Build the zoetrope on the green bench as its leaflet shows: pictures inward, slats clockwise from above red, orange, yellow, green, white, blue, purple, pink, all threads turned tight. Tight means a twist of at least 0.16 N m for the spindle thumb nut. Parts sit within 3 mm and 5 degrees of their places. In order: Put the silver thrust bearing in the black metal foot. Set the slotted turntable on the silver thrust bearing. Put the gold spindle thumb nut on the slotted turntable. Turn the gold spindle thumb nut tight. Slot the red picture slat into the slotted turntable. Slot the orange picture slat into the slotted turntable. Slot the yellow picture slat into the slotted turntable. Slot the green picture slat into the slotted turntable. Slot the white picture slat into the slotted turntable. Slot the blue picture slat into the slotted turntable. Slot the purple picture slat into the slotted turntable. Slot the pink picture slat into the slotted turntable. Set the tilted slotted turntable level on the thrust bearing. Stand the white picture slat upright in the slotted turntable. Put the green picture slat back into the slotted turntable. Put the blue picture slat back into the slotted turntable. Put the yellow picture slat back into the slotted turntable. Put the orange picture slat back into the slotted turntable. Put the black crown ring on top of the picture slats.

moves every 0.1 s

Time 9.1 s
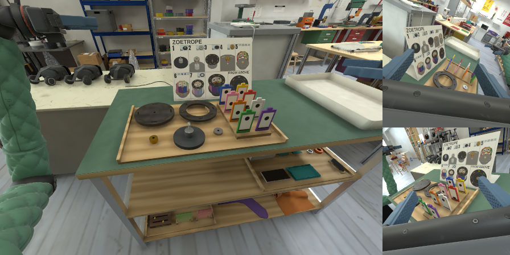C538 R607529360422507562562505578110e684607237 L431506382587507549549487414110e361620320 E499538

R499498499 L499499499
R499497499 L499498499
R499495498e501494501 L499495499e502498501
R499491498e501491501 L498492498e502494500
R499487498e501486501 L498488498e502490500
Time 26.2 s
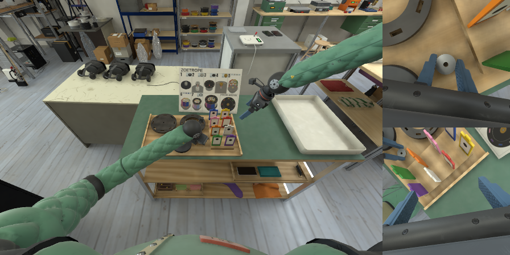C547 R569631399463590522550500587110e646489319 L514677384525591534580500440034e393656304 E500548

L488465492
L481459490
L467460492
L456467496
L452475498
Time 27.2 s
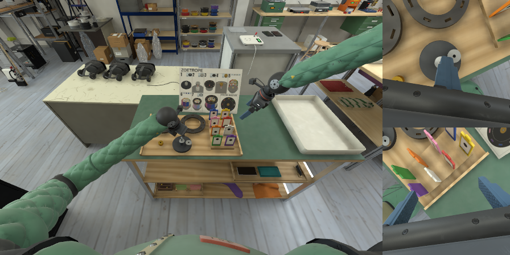C547 R570631399463590522550500587110e647489319 L488656381525591534580500440000e372646301 E500548

L500499499500500500540
L501500499500505500540
L503502498500512500540
L504504498500518500540
L506506498500522500531
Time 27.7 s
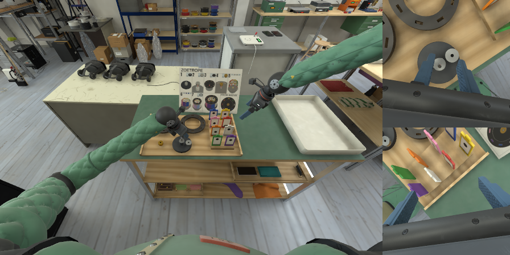C547 R569631399463590522550500587110e646489319 L490658381531591529568500427050e370644302 E500548

L507506498500523500500
L507507498500524500500
L507506499500523500500
L506506498499523500500
L506506497499523499500
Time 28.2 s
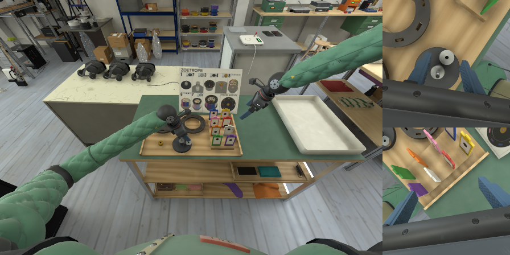C547 R570631399463590522550500587110e646489319 L494662381539591513532500405052e368639307 E500548

L505507497500524499500
L505511497500522500500
L504513498500520500500
L503517498500514500500
L501520499500508500500
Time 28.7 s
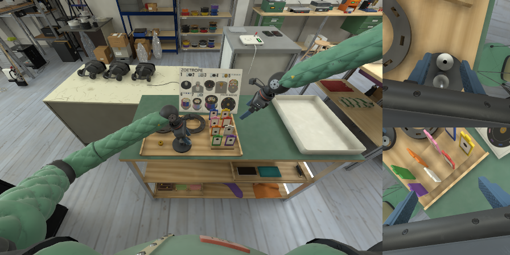C547 R570631399463590522550500587110e646489319 L496669380542591499499500400052e369636311 E500548

L500520498
L500518498
L499511499
L499504499
hold
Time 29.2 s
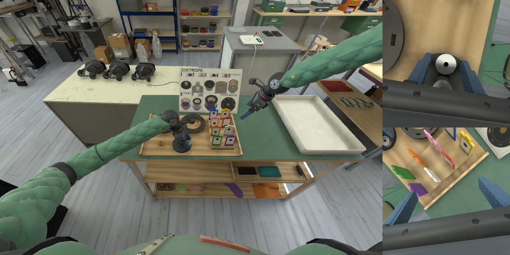C547 R570631399463590522550500587110e646489319 L497676380541591499497500400052e370638310 E500548

hold
L499499499500500500460
L499499499500500500460
L499498499500500500460
L499498499501500500460
hold
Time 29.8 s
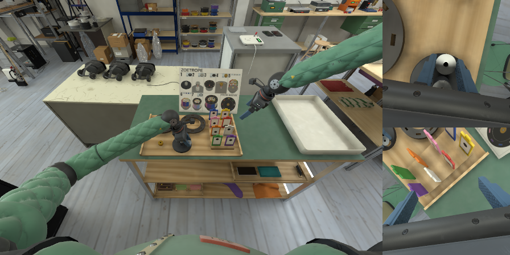C547 R570631399463590522550500587110e646489319 L497676380541591499497500400034e370638310 E500548

L500491499e505502502
L500481499
L500469499
L499461499
L492459499
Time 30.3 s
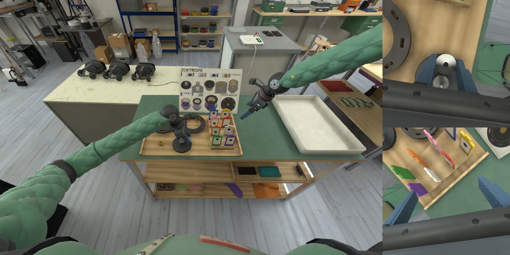C547 R570631399463590522550500587110e646489319 L497666380541591499498501400034e370636312 E500548

L481462500499500500500
L475476499
L475493499
L484506499
L491511500
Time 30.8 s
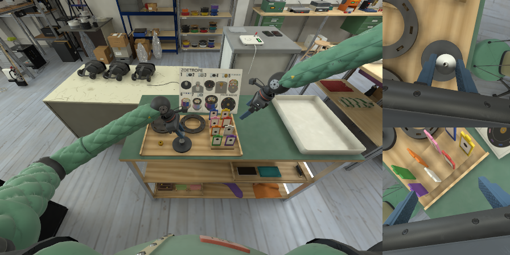C547 R570631399463590522550500587110e647489319 L487657380541591499498500400034e362630311 E500548

L498509499
hold
hold
hold
hold
L499500498
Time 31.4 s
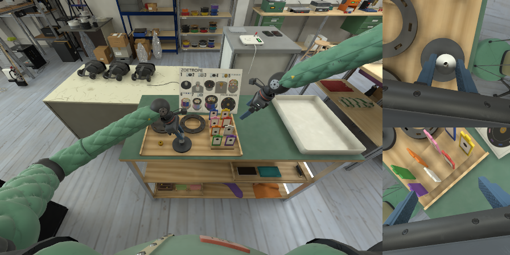C547 R570631399463590522550500587110e647489319 L487659380541591499498500400034e362631310 E500548

L499502498501500499500
L499504499
L499504499
L499504499
L499505499
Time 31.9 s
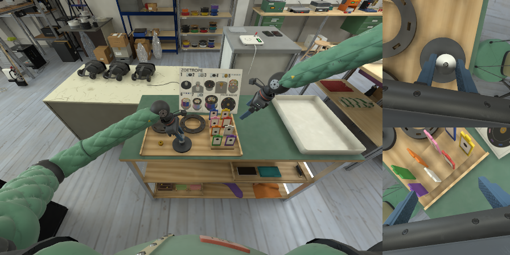C547 R570631399463590522550500587110e647489319 L487662380542591499498500400034e361632309 E500548

L499505499
L499505499
L499504499
L499504499
L499505499
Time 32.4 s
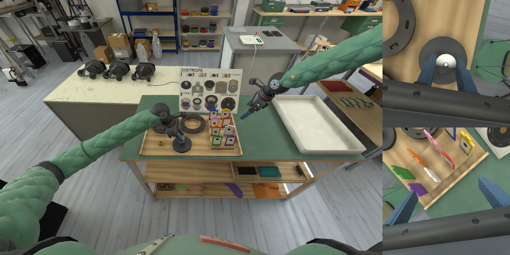C547 R570631399463590522550500587110e647489319 L487665380542591499498500400034e362633308 E500548

L499505499
L499505499
L499505499
L499505498
L499504498
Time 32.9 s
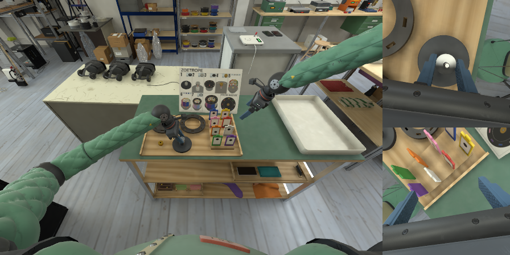C547 R570631399463590522550500587110e647489319 L487668380542591499498500400034e362634307 E500548

L499504499
L499503499
hold
hold
R490501501500499500500 L499500499500500500520
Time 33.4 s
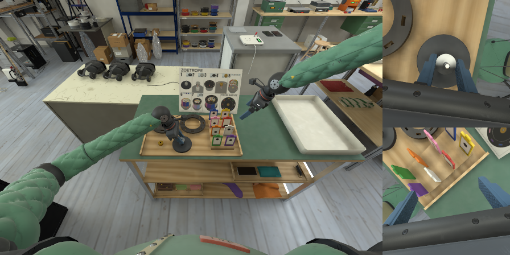C547 R570631399463590522550500587110e647489319 L487670380542591499498500400034e362634307 E500548

R479504503500497500500 L499498499
R466508507500494500500 L498488499
R457510509500493500500 L496476500
R451513510500492500500 L491464502
R448514510501491500500e477533536 L484458507500500500540e495486510
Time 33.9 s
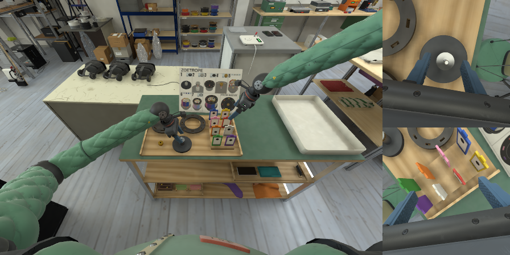C547 R553636403461591517541500591110e636494331 L485662380542591499498500400054e360631308 E500548

R447514510501491500500e480539534 L470470517500500500540
R450512510501492500500e486545530 L459489526500500500535
R464508506500494500500e493539521 L452500532
R485502502e500525510 L455501531500499500500
R498498499 L471500520
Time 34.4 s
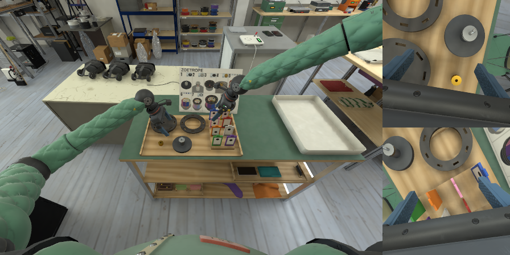C548 R533642407460591513530500595110e630507341 L466655393542591499498500400110e353623306 E500548

L490499505
hold
L502498499500500500500
hold
hold
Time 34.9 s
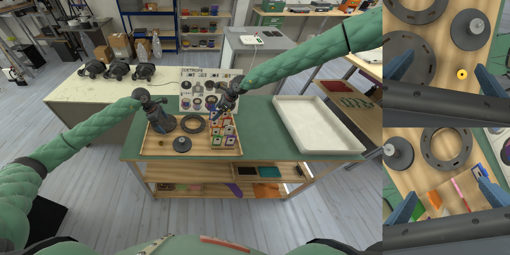C547 R533642407460591513530500595110e630507341 L463655396542591499498500400110e352623307 E500548

hold
hold
R501498498 L501499498
L502499498
hold
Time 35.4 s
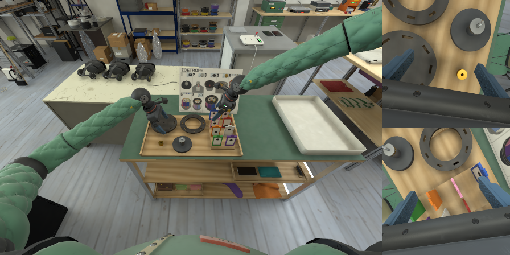C547 R533642407460591513530500595110e631507341 L463656395542591499498500400110e352623306 E500548

hold
R501499499
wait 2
R502497498
R504495499500501500500
R507493500
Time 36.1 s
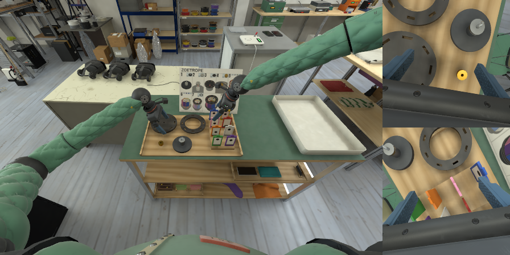C547 R534641407460591513531500595110e631507340 L464656395542591499498500400110e352623306 E500548

R511492500501501499500
R514489501501502499500
R516486501500503499500
R519484501500503499500
R522483501500503498500
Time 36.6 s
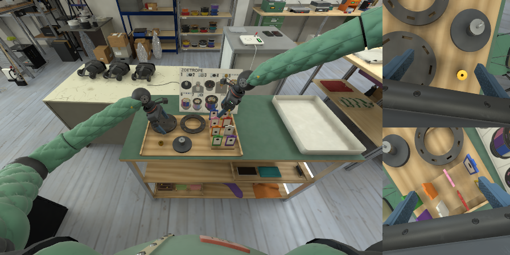C547 R541636408462591515534499594110e636503336 L464656395542591499498500400110e352623306 E500548

R524481501500503498500e515501489
R526479500500503498500e517502487
R529476500500504498500
R531474499500505498500
R533473498500505499500
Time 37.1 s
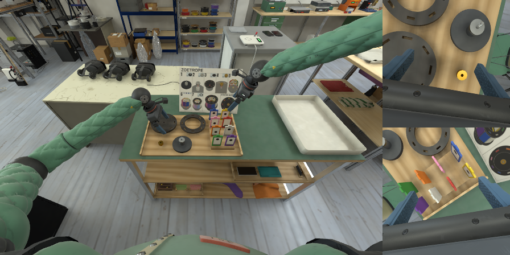C547 R555625409466592517541498591110e645497325 L463655395542591499498500400110e352623307 E500548

R533473496499505499500e521500480
R535472494499505498500e521500478
R534471493499505498500
R536469491499506499500
R535469490499506500500
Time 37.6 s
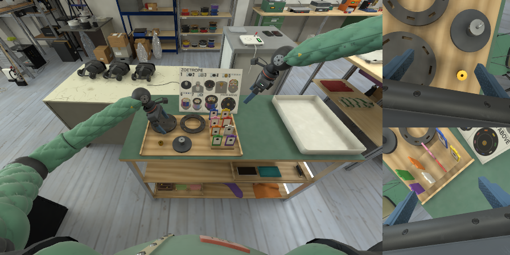C547 R573610407469593519549498587110e657493309 L463655396542591499498500400110e352623307 E500548

R535470488499506500500e521501472
R535470485499506500500e521504471
R534470483499506500500e521505470
R534472482499506500500
R534475481499505500500
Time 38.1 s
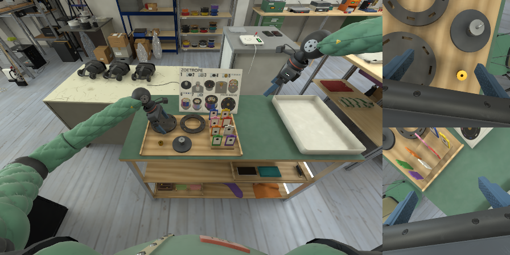C547 R591596400470593521558500581110e670494289 L463655396542591499498500400110e351623307 E500548

R534478480499505501500
R534481479499505501500
R533485479499504500500
R532489479499504500500
R532494479500504500500
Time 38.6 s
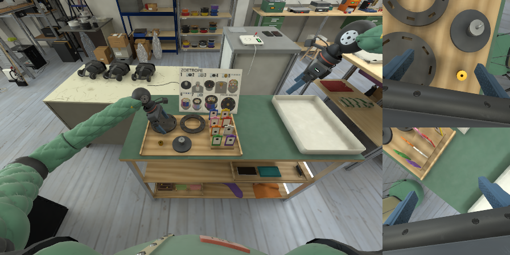C547 R609588390471593523565502576110e682501269 L463655396542591499498500400110e351623307 E500548

R531498479500504499500
R529501479500503499500
R526504480
R523507480500502500500
R520509481500502500500
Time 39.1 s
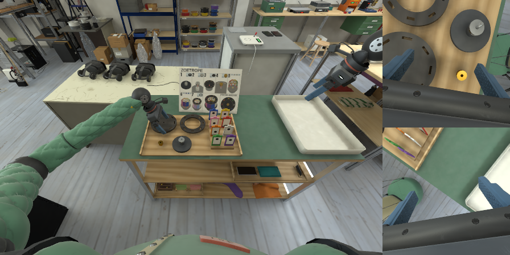C547 R624590381472593525568501573110e690518252 L463656396542591499498500400110e351623308 E500548

R516510482499502500500
R513512482499501500500e506526488
R509513483e503517492
R504513485500500501500e501505494
R500513487500499501500e500501498
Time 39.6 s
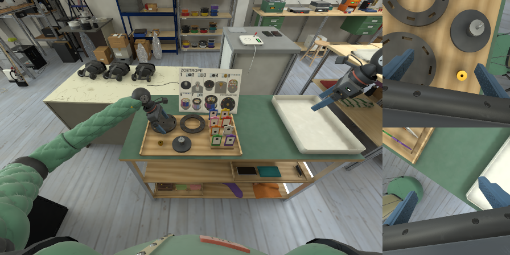C547 R630597374471592525569503572110e694534243 L463656397542591499498500400110e351623308 E500548

R497513488e501512500
R494513489500498501500e502536502
R492513491500497501500e503552503
R490513493500497501500e502557505
R488512495500498501500e500562508
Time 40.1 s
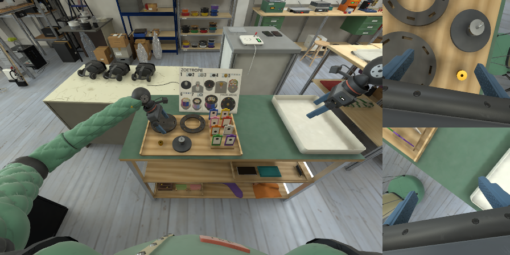C547 R627604371468592523567504575110e695543242 L463655397542591499498500400110e351623308 E500548

R486511496501497501500e498566509
R483509499501497501500e496571511
R481508501501497501500e493568516
R480506502501496500500e492558518
R479505503501496500500e491548520
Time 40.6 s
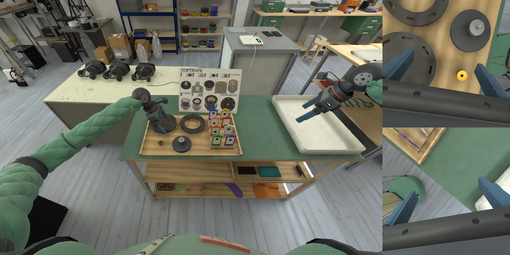C547 R618610372466591522562504578110e693567246 L463656397542591499498500400110e351623308 E500548

R479504503501496500500e491541520
R480503503501496500500e491535520
R480503502501496500500e491532519
R481501503501497500500e491529519
R482500503502497500500e490526519
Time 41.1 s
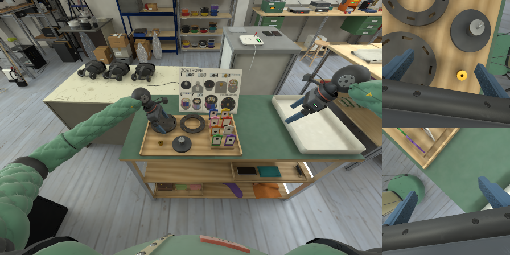C547 R608612374464591521557503582110e690580254 L463655396542591499498500400110e351623308 E500548

R482500503501497500500e490525520
R484499502501497500500e491521518
R485499503501497499500e492518518
R487499502501498499500e492517516
R488498501501498500500e492516515
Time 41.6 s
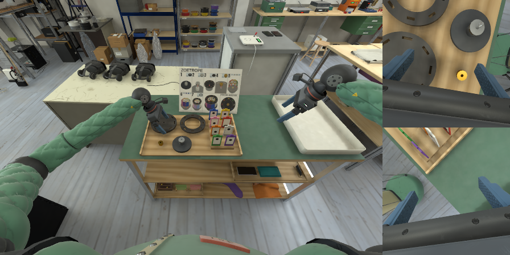C547 R600613376464591521552501585110e687587260 L463656396542591499498500400110e351623308 E500548

R489498501501498500500e493514513
R492498501e493512513
R494498500
R495499499
hold
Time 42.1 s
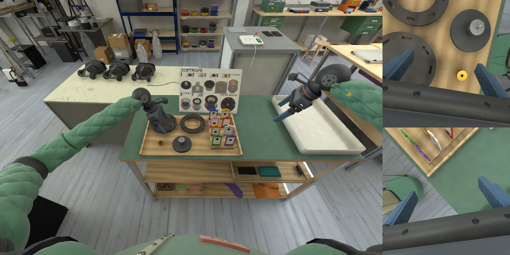C547 R597613377463591521551500586110e686590263 L463656396542591499498500400110e351623308 E500548

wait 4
R498498498
hold
hold
hold
R489502503500498500500 L491499504
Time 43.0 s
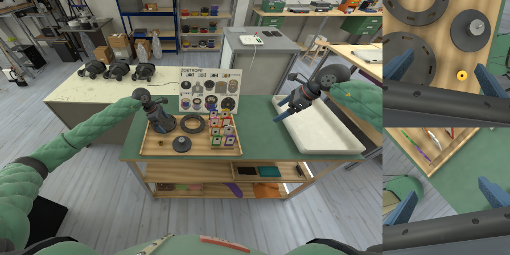C547 R596613377463591521551500586110e686590263 L463656396542591499498500400110e351623308 E500548

R478506507500497500500 L482500511
R463512512500495500500 L469501520
R455516516501494500500 L462501525
R448518518501493499500 L456501529
R448518518500494499500 L455501530
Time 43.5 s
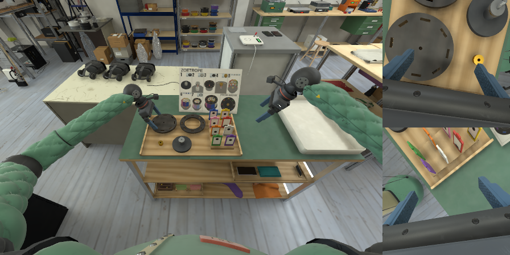C547 R578620384462591518543500590110e674606279 L448657407542591499498500400110e348619307 E500548

R447518518500494500500 L455501530500499500500
R448518517501493500500 L459504528
R447518517501493500500 L473515522
R448518518500493500500 L491525514
R447519519500493500500 L504527507
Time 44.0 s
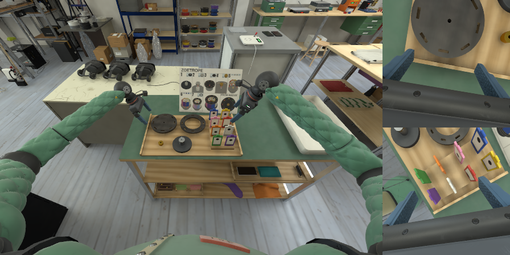C547 R551630394460591513531500595110e656620300 L432663420542591499499499400110e349617309 E500548

R449519519501494500500e454522536 L509519502
R447519518501493500500e452521534 L507511498
R448518518501493500500
R448517518500493500500
R449518518500494501500
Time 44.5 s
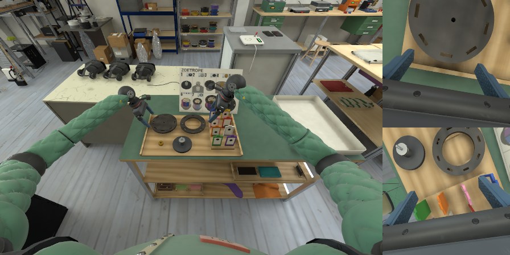C547 R524641404459591508519500598110e634628315 L435669420542591499499500400110e351619308 E500548

R448519519501494501500
R449520519501494500500
R449519519501493500500e449507527
R450518518501493500500e448506525
R450519517500494500500
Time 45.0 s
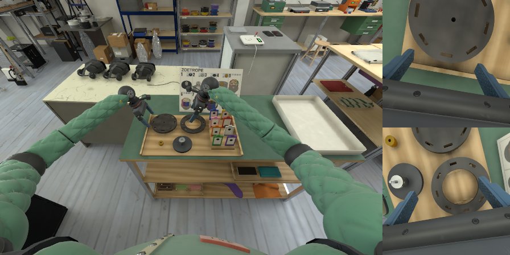C547 R497652414458591503507500600110e610632329 L435669420542591499499500400110e351619308 E500548

R451520517500494500500 L501497499
R459526512501496501500
R468530507501497501500
R480529502
R488520500
